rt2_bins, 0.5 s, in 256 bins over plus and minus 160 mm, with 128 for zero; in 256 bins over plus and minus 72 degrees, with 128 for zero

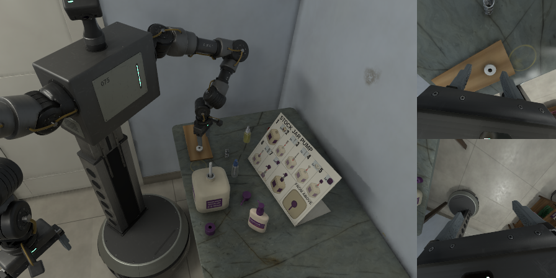R 365 -518 464, 0 0 -100, 0 -100 0, 110. L 222 350 87, 2 2 -100, 6 -100 -1, 64. Base. Camera 853 -550 1189, -39 59 -71, 83 56 0

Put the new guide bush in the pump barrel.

0 128 128 128 128 128 128 0 119 118 116 128 129 127 106 128 128 128
